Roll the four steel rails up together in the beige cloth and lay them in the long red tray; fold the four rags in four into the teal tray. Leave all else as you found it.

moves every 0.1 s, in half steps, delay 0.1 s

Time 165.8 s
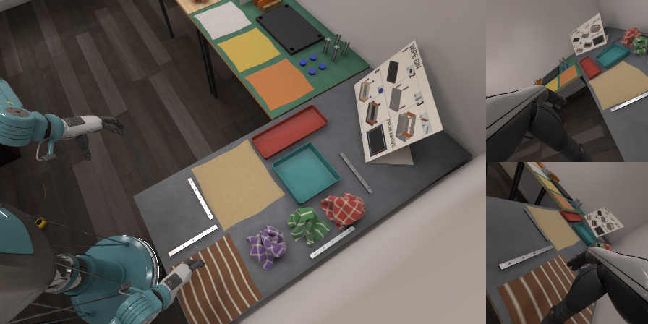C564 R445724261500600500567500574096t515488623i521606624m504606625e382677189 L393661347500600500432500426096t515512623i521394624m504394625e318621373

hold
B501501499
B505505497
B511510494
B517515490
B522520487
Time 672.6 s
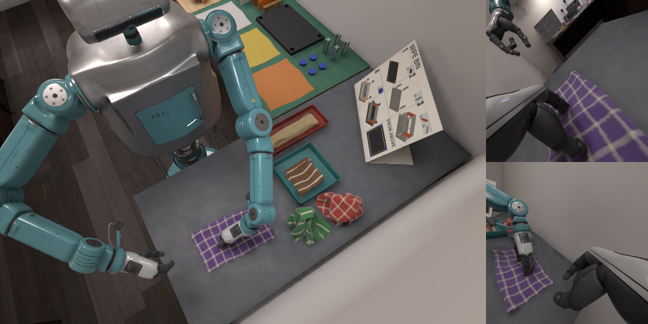C564 R431714274531590529581491442017t515525624i515569625m507543575e334653304 L480750297500600500588501547055t515482626i521411628m504414625e501675371

Lt501487495i500512497m500510498
Lt500502499i500504497m500504500
Lt499519502i500496497m500495501
Lt498530504i500489499m500487502
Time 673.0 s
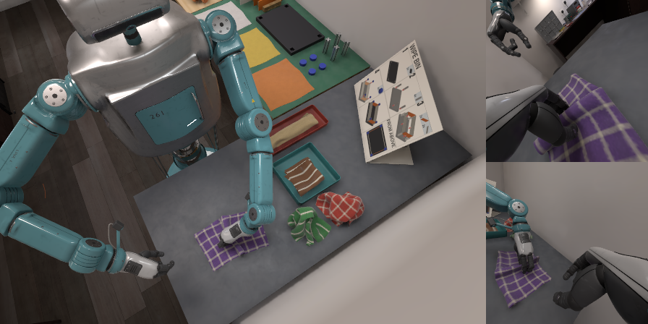C564 R431714274531590529581491442017t515525624i515569625m507543575e334653304 L480750297498600499589502546030t517467622i521421626m504423624e501676371

Lt499526502i500489499m500488501
Lt499521500i501490499
Lt500516499i500497500
Lt501511499
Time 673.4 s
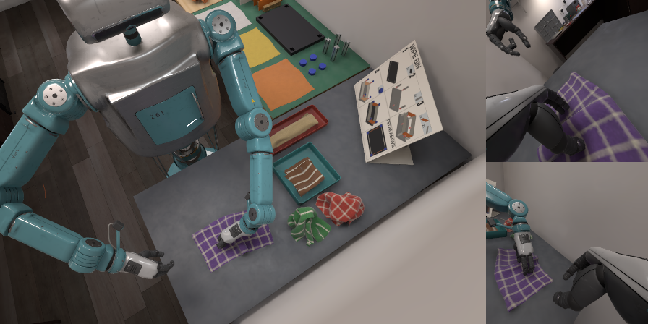C564 R431714274531590529581491442017t515525624i515569625m507543575e334653304 L480750297499600500589501547067t515492625i521410625m504411625e500676371

Lt501501500i500504500m500501500
Lt501490500i500505500m500502500
Lt501479500i500510500m500505500
Lt501471499i500515500m500508500
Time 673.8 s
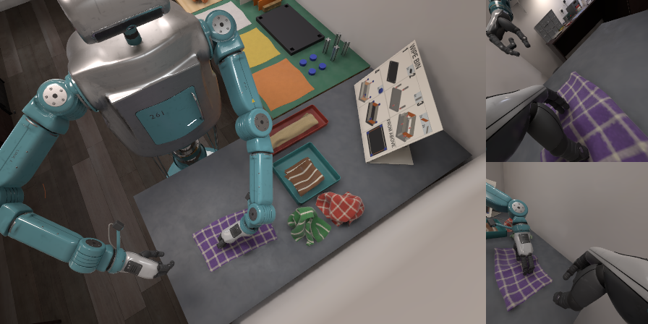C564 R431714274531590529581491442017t515525624i515569625m507543575e334653304 L480750297499600499589501547071t515498624i521412625m504411625e501676371

Lt501478499i500512500m500508500
Lt501487499i500509499m500507500
Li500507499m500508500
Lt499500500i500505499
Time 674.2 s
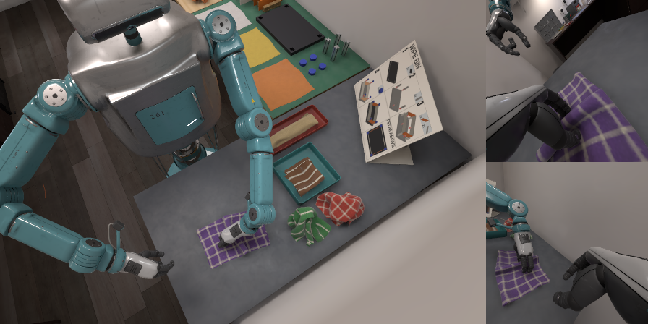C564 R431714274531590529581491442017t515525624i515569625m507543575e334653304 L480750297499600500589501547038t516475623i521423625m505420625e501676371

Lt500501500i500502500
Lt500505501i500498501m500499501
Lt499511501i500493501m500494501
Lt499515502i500490501m500491501
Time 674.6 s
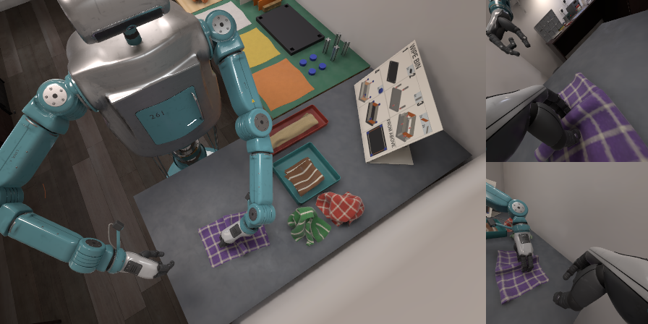C564 R431714274531590529581491442017t515525624i515569625m507543575e334653304 L480750297499600499589501547037t516477623i521426625m505424625e501676371

Lt499515501i500490500m500491500
Lt500513500i500492500m499493500
Lt500511500i500494500m499495500
Lt501509500
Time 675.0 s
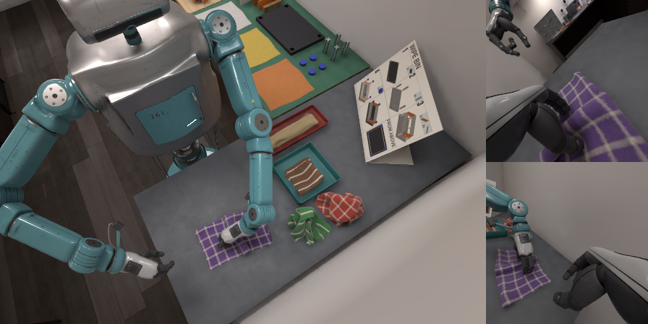C564 R431714274531590529581491442017t515525624i515569625m507543575e334653304 L480750297499600500589501547060t514490624i521415625m504415625e500676371

Lt501501500i500501500m500501500
Lt501492500i500504500
Lt501480499i500511500m500505500
Lt502469495i500517498m500509499
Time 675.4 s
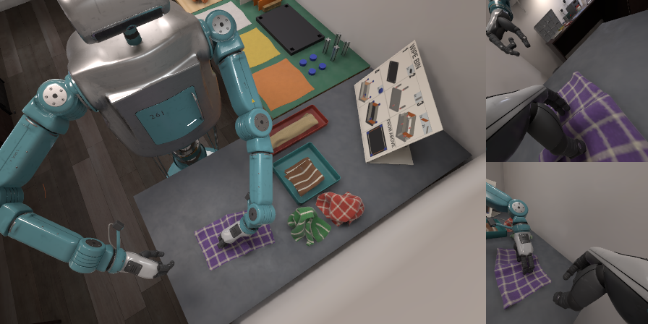C564 R431714274531590529581491442017t515525624i515569625m507543575e334653304 L480750297499600500588501547057t515488624i521417626m504416625e501675371

Lt503466493i500520497m500511499
Lt502477494i500516497m500511498
Lt500494499i500507499m500507500
Lt499505503i500501501m500504501
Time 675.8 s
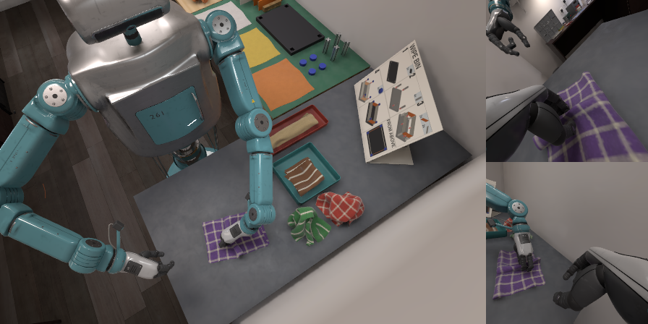C564 R431714274531590529581491442017t515525624i515569625m507543575e334653304 L480751297499600500589501546011t517458618i521435623m504429623e500676371

Lt499507503m500502501
Lt499510503i500497501m500499501
Lt499516503i500491501m500495501
Lt499519503i500487501m500492501
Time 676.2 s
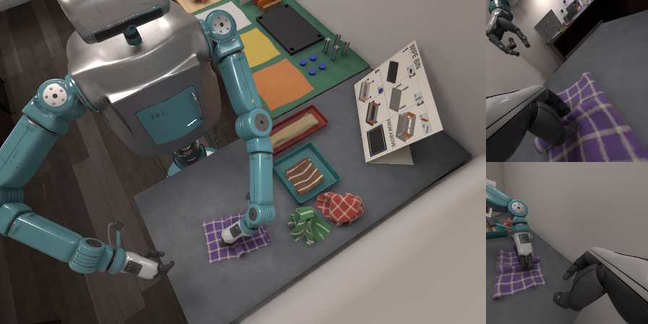C564 R431714274531590529581491442017t515525624i515569625m507543575e334653304 L480750297499600499589501546021t516467622i521434624m504430624e500676371

Lt499518502i500488501m500492501
Lt500515501i500490501m500493501
Lt500512501i500494501
Lt500510501i500496501m500497501
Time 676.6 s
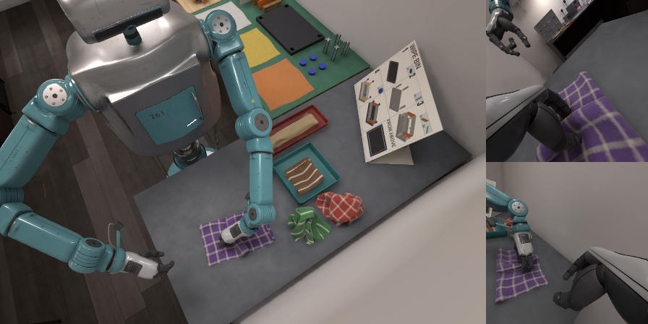C564 R431714274531590529581491442017t515525624i515569625m507543575e334653304 L480750297499600500589501547048t515484624i521421625m504422625e501676371

hold
hold
Lt501495500i500502500m500501500
Lt501487499i500506499m500503499
Lt501479497i500511498m500506499
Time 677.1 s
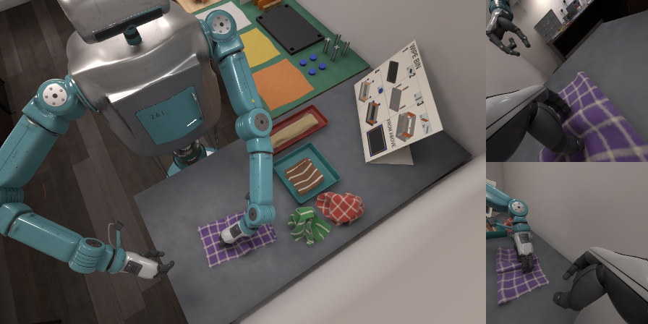C564 R431714274531590529581491442017t515525624i515569625m507543575e334653304 L480750297499600500589501547050t515486625i521422626m504421625e501675371

Lt502477496i500513498m500507499
Lt501485497i500509499
Lt500496500i500504500m500504500
Lt499502501m500503500
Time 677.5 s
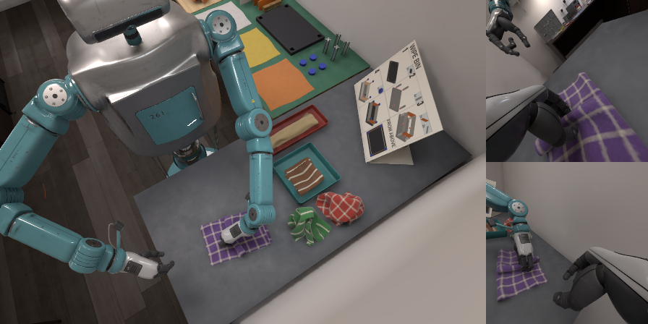C564 R431714274531590529581491442017t515525624i515569625m507543575e334653304 L480750297499600499589501546020t516466621i521433624m504429624e500676371

Lt499505502i500499501m500502501
Lm500502501
Lt500504502
Lt500503501
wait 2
Lt500506501i500497501m500498501
Lt500510501i500494501m500495501
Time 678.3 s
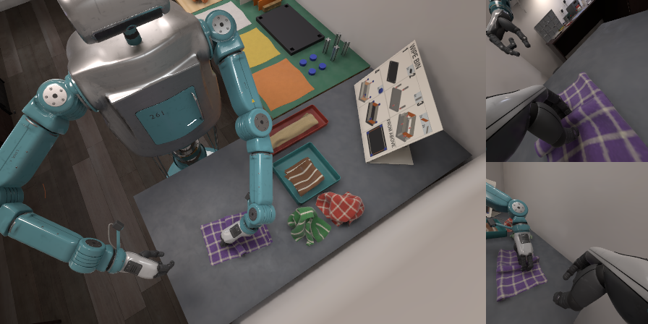C564 R431714274531590529581491442017t515525624i515569625m507543575e334653304 L480750297499600499589501546023t515470623i521433625m504431625e501676371

Lt500512501i500492500m500493500
Lt500511501i500492500
Lt500509500i500493500m500495500
Lt500508500m500497500
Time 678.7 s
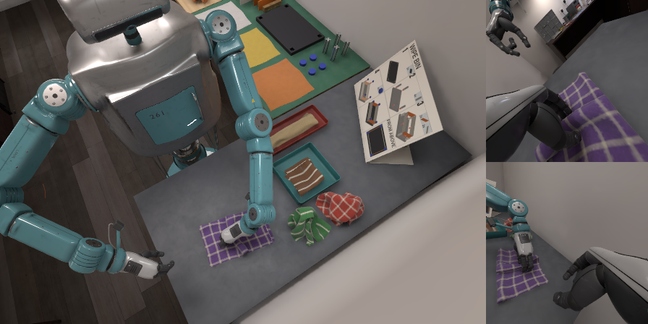C564 R431714274531590529581491442017t515525624i515569625m507543575e334653304 L480750297499600500589501547038t515478624i521426625m504425625e501676371

Lt500507500
Lt500501500
Lt501491500i500504500m500502500
Lt501482498i500510499m500505500
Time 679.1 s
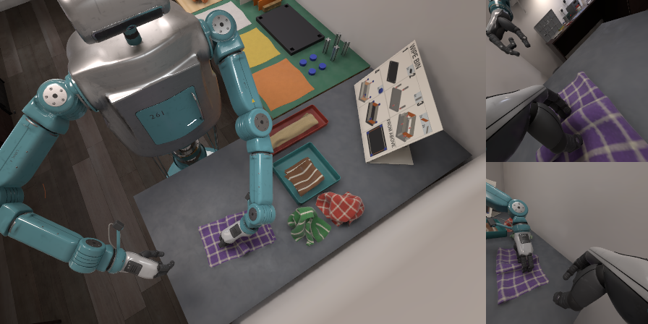C564 R431714274531590529581491442017t515525624i515569625m507543575e334653304 L480750297499600500589501547044t515483624i521424625m504424625e500676371

Lt502474494i500516497m500508498
Lt502474492i500516496m500509498
Lt501485496m500508499
Lt500498501i500504500m500504501
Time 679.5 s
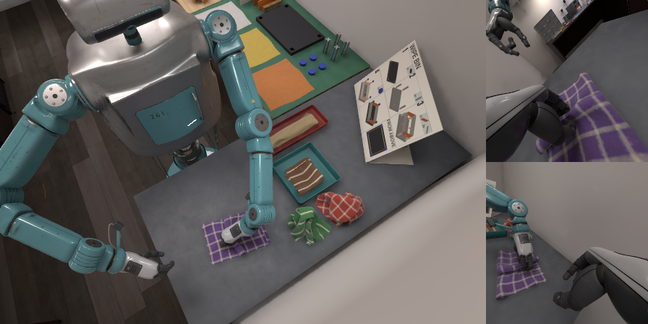C564 R431714274531590529581491442017t515525624i515569625m507543575e334653304 L480751298499600500589501546007t517458619i521439622m504432623e500676371

Lt499505503i500499501m500501501
Lt499507503i500498501
Lt499511503i500495502m500498501
Lt499514503i500492502m500496501
Lt500513503i500492502m500496502
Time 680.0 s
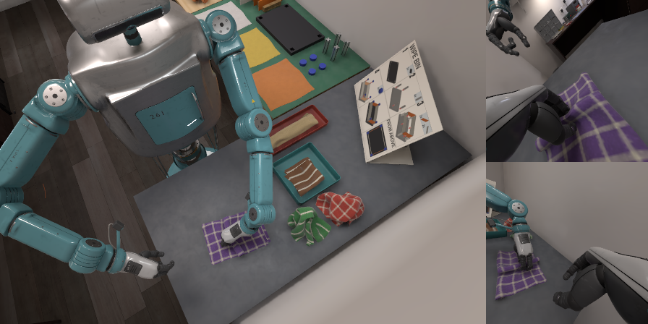C564 R431714274531590529581491442017t515525624i515569625m507543575e334653304 L480750298499600499589501546014t515464622i521438624m504434624e501676371

Lt500512502i500492502m500496502
Lt500510501i500494501
Lt500509501i500495501
Lt500507501
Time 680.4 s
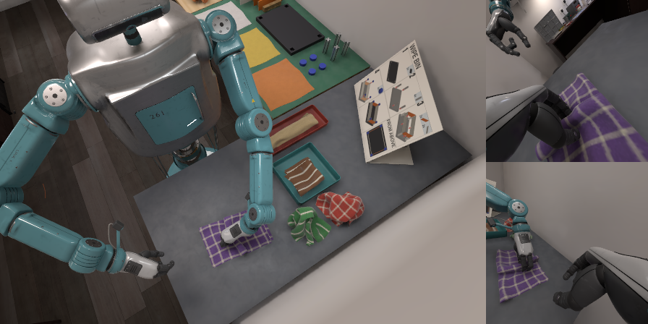C564 R431714274531590529581491442017t515525624i515569625m507543575e334653304 L480750297499600499589501547030t515476624i521431625m504431625e501676371

hold
hold
Lt500502500i501498500
Lt500496500i500503500m500503500
L501506503t501492499i500505499m500503499
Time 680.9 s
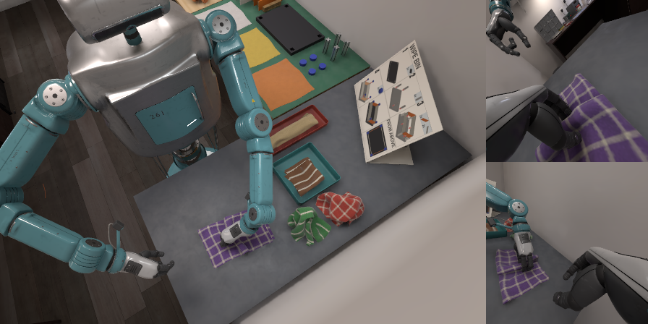C564 R431714274531590529581491442017t515525624i515569625m507543575e334653304 L480750297499600500588501547033t515478624i521430625m504431626e501676371

L502502501t502482496i500511497m500506498
L502500501t503474492i499516495m500509497
L500496500t502477493i499514496
L500494500499500502500i499510497m500506498
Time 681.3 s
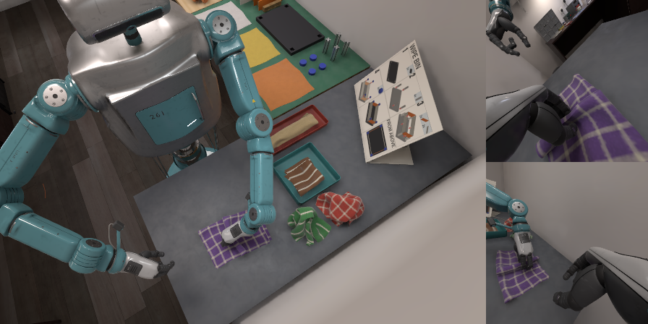C564 R431714274531590529581491442017t515525624i515569625m507543575e334653304 L481750297499600500588501547004t517459620i521442622m504438623e501676371

L500496500i500508498m500504499
L500498500t501489496i500510497m500504499
Li500511497m500504500
Lm500504500
Lt501487495i500513496m500505500
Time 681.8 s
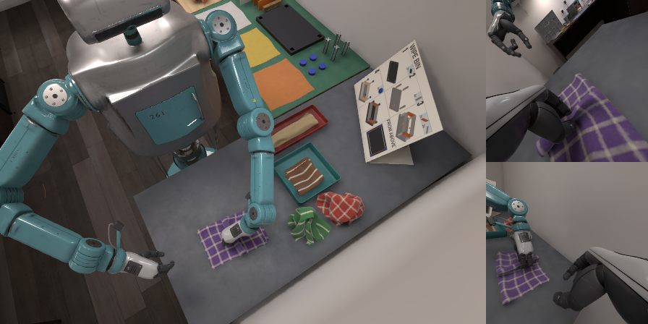C564 R431714274531590529581491442017t515525624i515569625m507543575e334653304 L480749297499600499588502547000t517457621i521442624m504443623e502676372

R500500500 Lt501486494i500513495m500505499
Lt501485494i499514495
Lt501484494m501505498
hold
Lt501483493i499515494m501505498
Li500516494m500506498
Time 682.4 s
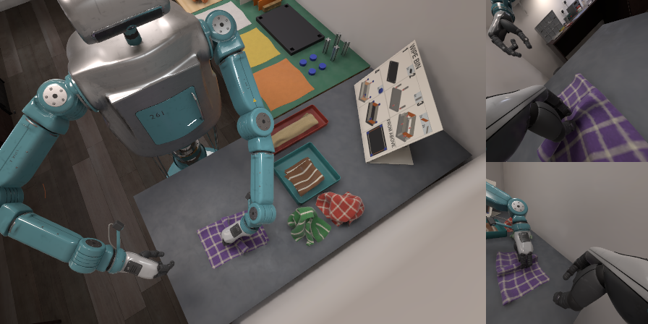C564 R431714274531590529581491442017t515525624i515569625m507543575e334653304 L480749297499600499588502547000t516457622i520442625m505445624e502676372

hold
hold
Lt501482492i499516493m500506497
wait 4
L500494500
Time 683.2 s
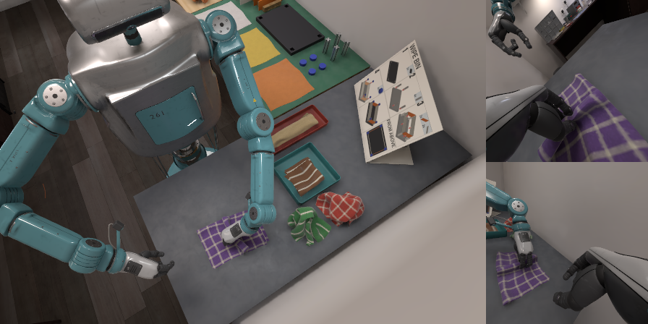C564 R431714274531590529581491442017t515525624i515569625m507543575e334653304 L480749297499600499588502547000t517457622i523443625m504447624e502676372

L500486500
L500482500
L500482500e521492504
L500482500e521492504
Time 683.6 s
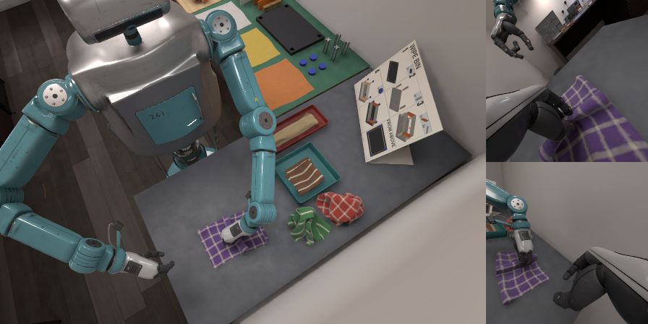C564 R431714274531590529581491442017t515525624i515569625m507543575e334653304 L480746297499600499588501547000t517457622i523443625m504447624e505675373

L500480500e517494506
L499478502500498500500
L497478505499498502500
L497478508499496502500
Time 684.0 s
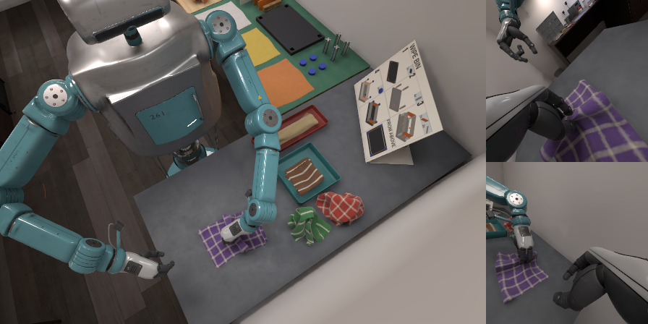C564 R431713274531590529581491442017t515525624i515569625m507543575e334653304 L480742298499600499588501547000t517457622i523443625m504447624e510674375

L497476508499496502500
L497474508499496502500
L497476508501496503500
L497486505
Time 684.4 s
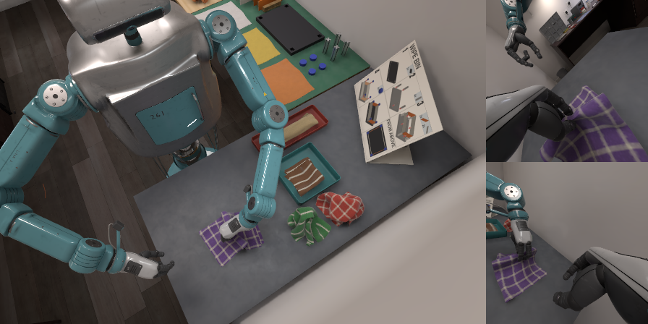C564 R431714274531590529581491442017t515525624i515569625m507543575e334653304 L480737299498600498587503550000t517457622i523443625m504447624e515674378

hold
hold
hold
hold
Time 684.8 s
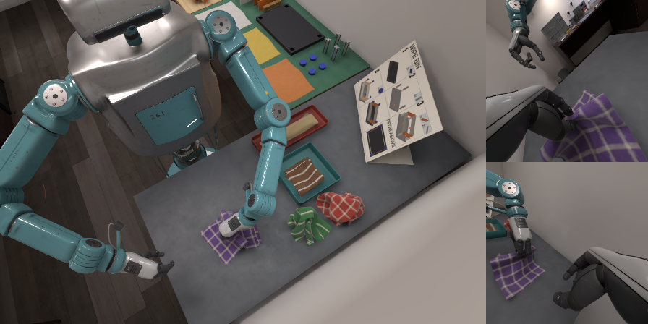C564 R431714274531590529581491442017t515525624i515569625m507543575e334653304 L479736300497600499586503550000t517457622i523443625m504447624e515674378

L501486503
L499474506499498502500
L499470506
L500472507499498502500
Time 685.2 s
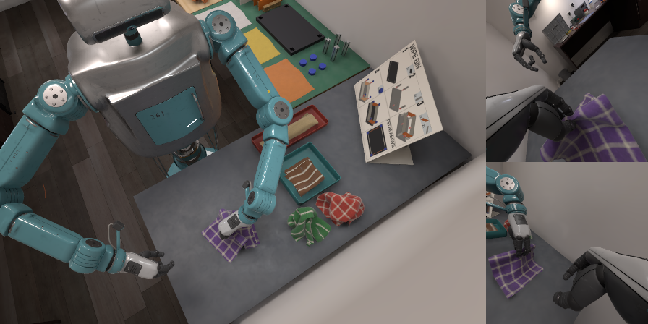C564 R431714274531590529581491442017t515525624i515569625m507543575e334653304 L479732301496600498586504551000t517457622i523443625m504447624e517673379

L500470504500498500500
L500470504500498500500
L499470506499498502500
L501470510499498502500
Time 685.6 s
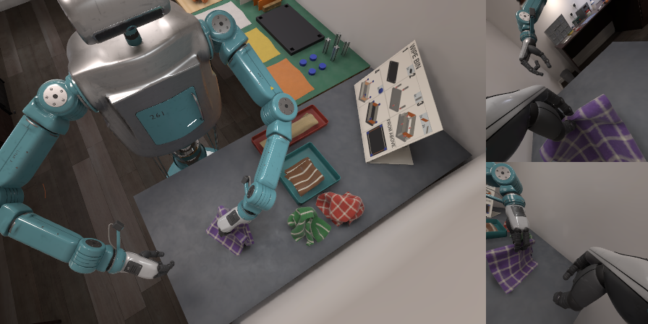C564 R431714274531590529581491442017t515525624i515569625m507543575e334653304 L479725302496600497585505552000t517457622i523443625m504447624e521671382

L501472517500498500500
L502472523500498500500e528486520
L504474531500496500500e531486526
L505476534e530490528
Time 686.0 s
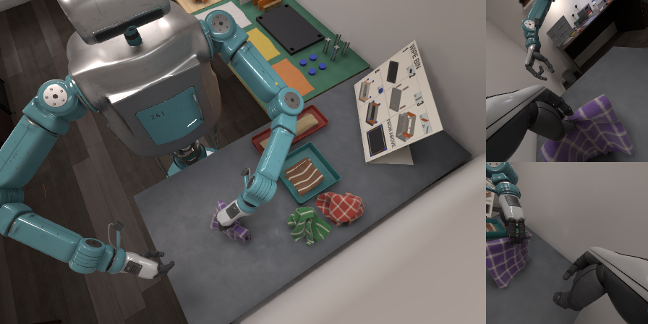C564 R431714274531590530581491442017t515525624i515569625m507543575e334653304 L479719306496600497584505554000t517457622i523443625m504447624e525669384

L504476535502498501500
L506476536502498501500
L507474535
L505478534500498500500
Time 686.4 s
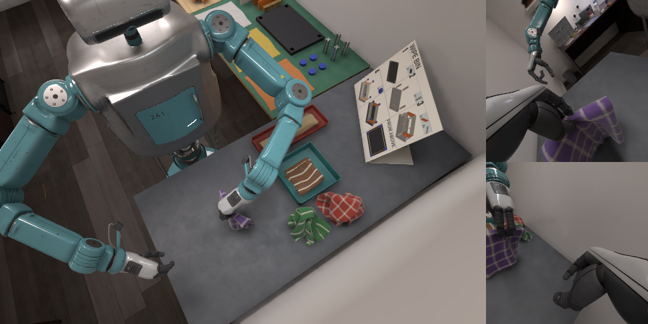C564 R431714274531590529581491442017t515525624i515569625m507543575e334653304 L480714314496600497583505556000t517457622i523443625m504447624e532667391

L502486520
L500496507
hold
L500500500
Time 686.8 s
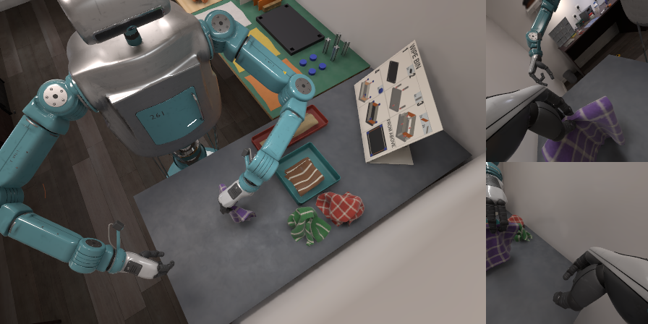C564 R431714274531590529581491442017t515525624i515569625m507543575e334653304 L481712317496600497583505556000t517457622i523443625m504447624e535666394

hold
hold
hold
hold
